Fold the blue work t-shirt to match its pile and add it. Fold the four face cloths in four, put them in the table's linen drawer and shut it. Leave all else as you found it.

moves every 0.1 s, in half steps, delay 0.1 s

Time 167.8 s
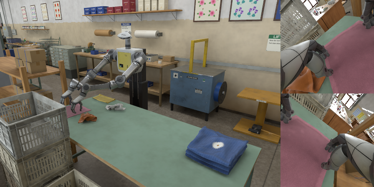C520 R311695713498600498429497430049t513518634i525584635m506584636r489584632e354644818 L347695677499600498571502570049t513482634i525416635m506417635r489416632e447641733

hold
R501500502 L503500503
R501508502 L503508503
R501516502 L501516502
R503518503 L501516502
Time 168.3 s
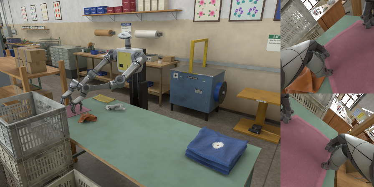C520 R311696713498600498429497430049t513518634i525584635m506584636r489584632e354644818 L347696677499600498571502570049t513482634i525416635m506417635r489416632e446641733

L503514503
L503510503
R501500502 L503510503
hold
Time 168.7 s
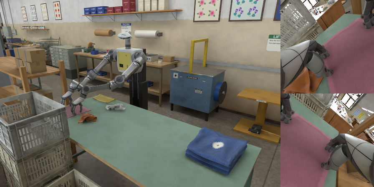C520 R311698713498600498429497430049t513518634i525584635m506584636r489584632e355645818 L346699677498600498571502570049t513482634i525416635m506417635r489416632e445641735

R501502502 Li500500501
R501504502 L504506502t500501501m500499501
R501504502
R501506502
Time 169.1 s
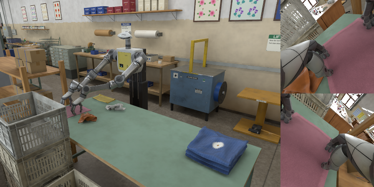C520 R311699713498600498429497430049t513518634i525584635m506584636r489584632e355645818 L346699677499600498571502570049t513482634i525417636m506417635r489416632e444640735

hold
hold
Lm501499500
Rt500499499 Li500500499
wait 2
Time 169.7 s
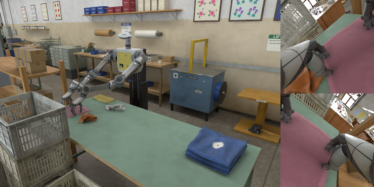C520 R311699713498600498429497430049t513518634i525584635m506584636r489584632e355645817 L346699677499600498571502570049t513482634i525416635m507416635r489416632e444640735

hold
Rt500502501i500497500m500497500r500497500 Lt500498500i500502500m500502500r500503500
R501504502t501504501i500495500m500495500r500495500 Lt501495500i500504500m499505500r500506500
Rm500495500r500494500
Rt501505500i500495500m500495500r500494500 Lt501495500i500504500m500505500r500506500
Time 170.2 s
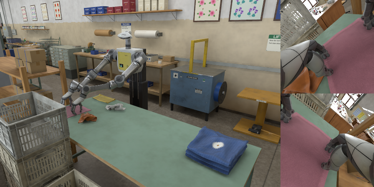C520 R311699713498600498429497430046t513518634i525580635m506580635r489581632e355645817 L346699677499600499571502570046t513481634i525419635m506419635r489420632e444640735

Rt501505500i500495500m500495500r500494500 Lt501495500i500504501m500505500r500506500
Rt501505500i500495500m500495500r500494500 Lt501495500m500505500r500506500
Rt501505500i500495500m500495500r500494500 Lt501494500i500505500m500505500r500506500
Rt501506500i500495500m500495500r500494500 Lt501494500i500507500m500505500r500506500
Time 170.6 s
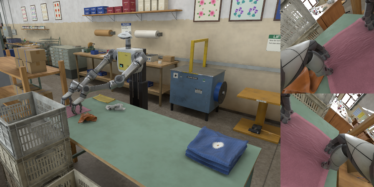C520 R311699713498600498429497430038t514520634i525574635m506574635r489573632e355645817 L346699677499600499571502570039t514479635i525423636m506425635r489427632e444640735

Rt501506500i500495500m500495500r500494500 L503506503t501493500i500507500m500505500r500506500
Rt501506500i500495500m500495500r500494500 Lt501493500i500506500m500505500r500506500
Rt501507500i500495500m500495500r500494500 Lt501492499i500507499m500505500r500506500
Rt501507500i500495500m500495500r500494500 Lt501492499i500507499m500505500r500506499
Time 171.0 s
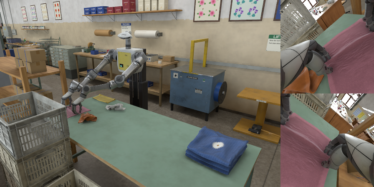C520 R311699713498600498429497430028t514524635i525568636m506568636r489565632e355645817 L346698677499600499571502570028t514475635i525431636m506431635r489435632e444640735

Rt501508500i500495500m500494500r500494500 L503508500t501492500i500506500m500505500r500506499
Rt501508500i500494500m500494500r500494499 Lt501494500i500504500m500505500r500506500
Rt501508500i500494500m500494500r500494499 Lt501494500i500505500m500505500
Rt501509500i500494500m500494500r500494500 Lt501492500i500506500m500505500r500505500
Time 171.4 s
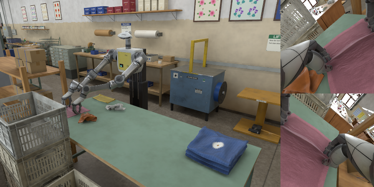C520 R311699713498600498429497430015t515530635i525562636m506561636r489557631e355645817 L346699677499600498571502570015t515469635i525437635m506438635r489443632e444640735

Rt502509499i500494499m500494499 Lm500505500r500505500
Rt502509499i500493499m500494499r500497500 Lt501492499i500506500m500505500
Rt501504499i500494499m500494499 Lt501496499i499506499m500505500
Ri499494499m500494499 Li499507499m500506500
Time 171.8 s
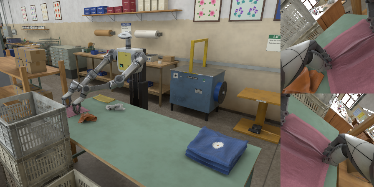C520 R311699713498600498429497430005t516535635i526556636m507556636r489552632e355645817 L346698677499600498571502570006t516465635i526443636m507443636r489448632e444640735

R500506503t502515496i498494498m499495498r500499500 Lt501493498i499504499m500502499
Rt503527491i496488495m499493496 L505508503t502480494i498509496m499504497
Rt505538485i495483492m499490494 Lt504468488i496515493m499507495
R500504503t505537484 Lt505463485i495518492m499510495
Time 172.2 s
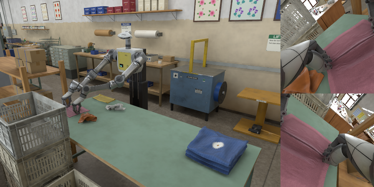C520 R311699713498600498429497430003t516536635i525555636m507555636r489551632e355645817 L346698677498600498571502570003t516464635i525446636m506444635r489448632e444640735

Rt505536485i495482492 Lt504465485
Rt505536484 Lt504465484
Rt505536484m498488494 Lt505464485i494518492m500510495
R500506503t505536484 Lt505464485
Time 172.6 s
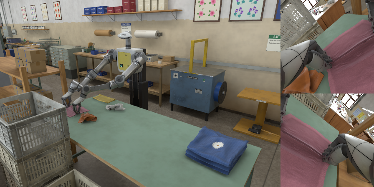C520 R311699713498600498429497430002t516537635i526554636m507556636r489551632e355645817 L346699677498600498571502570000t516463635i526447635m506445635r489448632e445640735

Rt505536484i495481491 Lt505464485
Rt505536484 Lt505464485m499511495
Rt505536484 Lt505464484
Rt505536484 Lt505464484
Rt505536484 Lt505464484i494519491
Rt505536484 Lt505463484
Rt505536484 Lt505464484
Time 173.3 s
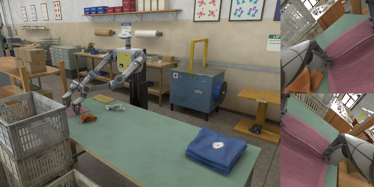C520 R311699713498600498429497429002t516537635i524554636m505556636r489551631e355645817 L347698677498600498571502570000t516462635i526446636m508445636r489448632e445640735

Rt505536484 Lt505464484
Rt505536484 Lt505464484
R500508503t505536484 Lt505464484
Rt505536484 Lt505464484
R500506503t505536484m500488494 Lt505464484
Rt505536484 Lt505464484
Rt505536484m501488494 Lt505464484
Rt505536484 Lt505464484
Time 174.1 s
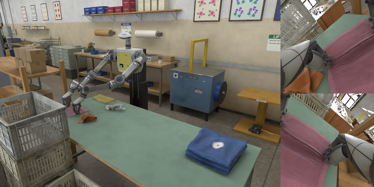C520 R311699713498600498429497429001t516537635i524554636m504555636r489551631e355645817 L346698677498600498571502570000t516462635i525446636m508445636r489448632e445640735

Rt505536484 Lt505464484
Rt505536484 Lt505464484
Rt505536484 Lt505464484
Rt505536484 Lt505464484
Rt505536484 Lt505464484
Rt505536484 Lt505464484
R500504503t505536484 L501506502t505464484
R500500503t505536484 L501502502t505464484
R498494504502500499500t505536484 L504496502t505464484
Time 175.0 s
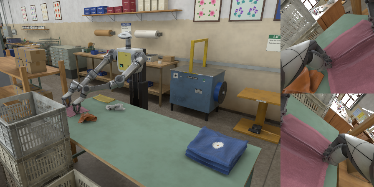C520 R311699713498600498429497430001t516537635i524555636m507555636r489551631e356645817 L346698677498600498571502570000t516462635i525446636m508445636r489448632e445640735

R498482504503500497500t505536484 L504484502502500499500t505464484
R500470506t505536484 L507472502t505464484
R504456507502500499500t505536484 L507458502502500499500t505464484
R506448510t505536484 L510450505t505464484
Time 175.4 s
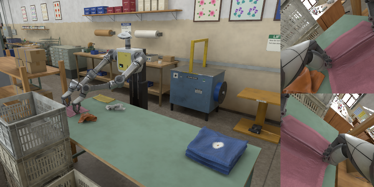C520 R310696713499600499429499430001t516537635i524555636m507555636r489551631e354644818 L346696677499600499571501570000t516462635i525446636m508445636r489448632e446640734

R508438512500500500500t505536484 L512438508498498501500t505464484
R510434515497498503500t505536484 L516434515497498503500t505464484
R516432518495498504500t505536484 L521432518495498504500t505464484
R517434522494498505500t505536484 L523434523494498505500t505464484
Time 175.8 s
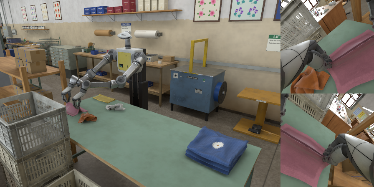C520 R312684715499600498429498430001t516537635i524555636m507555636r489551631e351643821 L348685679498600498571502571000t516462635i525446636m508445636r489448632e450641730

R518438524494498508500t505536484 L527438524492498507500t505464484
R521446527494496508500t505536484e481502527 L528446529492496507500t505464484
R522456528492496507500t505536485 L531458529492496507500t505464484
R524470530492496507500t504536485 L531472532492496507500t505464484e533520495
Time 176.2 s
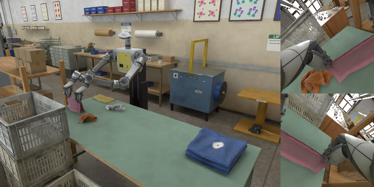C520 R316672719494600494430491429001t516538635i524555636m507555636r489551631e347644827 L352672684493600493569510572000t516461635i525445636m508445636r489448632e457645728

R525484531492498507500t504535485 L532484533492498507500t505464484e534524499
R529494533494498508500t504535484m499487493 L536494535492498507500t505464484
R533498538492496509500t504535484 L540500539492496507500t505464484
R536500541491496508500t504535484 L541500544492496507500t505464484
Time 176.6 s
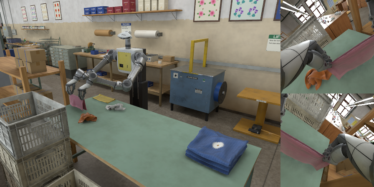C520 R320668725489599488432484428001t516538635i524556636m507556637r489551631e346649834 L358668690488599488567517572000t517461635i525445636m508445636r489448632e465651728

R537500542492496507500t504535484 L541500544492496507500t505465484
R533500540492498507500t504535484 L538500541492498507500t504465484
R529500533494498505500t504535484 L533502535494498505500t504465484
R522500526495498504500t504535484 L527500527495498504500t504465484
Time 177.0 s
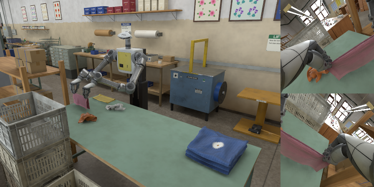C520 R327668732484597482435476428001t517539635i524556636m508556637r489551631e348655843 L365668698483597482564525573000t517461635i525445636m508445637r489448632e473659732

R516500518t504535484 L520500517t504465484
R509500511500498503500t504535484 L512500511497500500500t504465484
R505500506t504535484 L507500505t504465484
Rt504535484 Lt504465484
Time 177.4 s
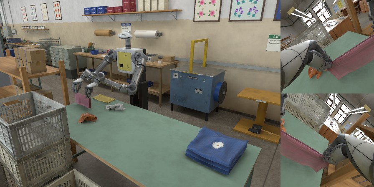C520 R330668736482596479436473428001t517539635i524556636m508556637r489551631e349658847 L369669702481596479563528572000t517461635i525445636m508444637r489448632e476662734

Rt504535484 Lt504465484
Rt504535484 Lt504465484
Rt504535484 Lt504465484
Rt504535484 Lt504465484
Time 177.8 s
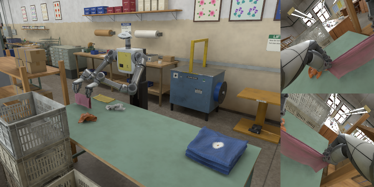C520 R331668736482596480437473428001t517539635i524556636m508556637r489551631e349658848 L369669703482596479563528572000t517461635i525445636m508444637r489448632e476662734

Rt504535484 Lt504465484
Rt504535484 Lt504465484
Rt504535484 Lt504465484
Rt504535484 Lt504465484
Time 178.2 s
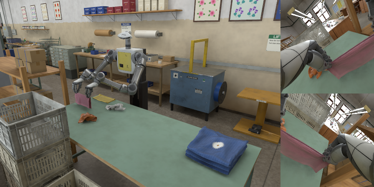C520 R331668736482596480437473428001t517539635i524556636m508556637r489551631e349658848 L369669703482596479563528572000t517461635i525445636m508444637r489448632e476662734

Rt504535484 Lt504465484
Rt504535484 Lt504465484
Rt504535484 Lt504465484
Rt504535484 Lt504465484
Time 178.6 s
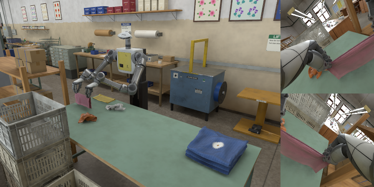C520 R331668736482596480437473428001t517539635i524556636m508556637r489551631e349658848 L369669703482596479563528572000t517461635i525445636m508444637r489448632e476662734

Rt504535484 Lt504465484
R501500502498500501500t504535484 L503500500t504465484
R503504503t504535484 L504504502498500501500t504465484
R504510505495500504500t504535484 L505510503495500504500t504465484
R507514508494500505500t504535484e505510514 L510514505494498505500t504465484e517510504
R512522511491500508500t504535484e510518523 L514520509492500507500t504465484
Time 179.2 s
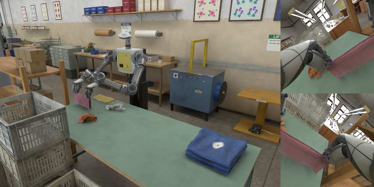C520 R331669736481596478437471428001t517539635i524556636m508556637r489551631e349659848 L369670703481596478563529572000t517461635i525445636m508444637r489448632e477663735

R515528514489500509500t504535484 L515526514491500508500t504465484
R518530521488500511500t504535484 L519530518488500511500t504465484
R522526526488500511500t504535484 L524528524488500511500t504465484
R526524530488498511500t504535484 L529524530488500511500t504465484
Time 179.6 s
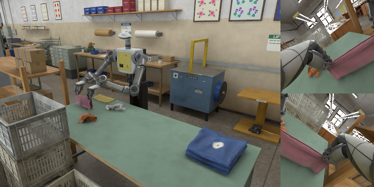C520 R333675739475593472438463431001t517539635i524557636m509557637r489551631e352664854 L372675705475593472561537570000t517461635i525445636m508444637r489448632e483667738

R529522533488498511500t504535484 L530520535488500511500t504465484
R532520536489500509500t504535484 L532520536489500509500t504465484
R533520538491500508500t504535484e524524543 L532520536491500508500t504465484e540522524
R532520536494500505500t504535484e519518539 L532520536494500505500t504465484
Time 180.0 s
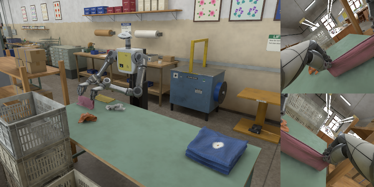C520 R338679745469588465442453434001t517539635i525557636m509557637r489551631e358670864 L377679711469588465558547567000t517461635i525445636m508444637r489448632e491673744

R529522533t504535484 L531520532t504465484
R528522532t504534484 L529522530t504465484
R526522530t504534484 L528524529t504465484
R525524531t504534485 L526526530t504465484
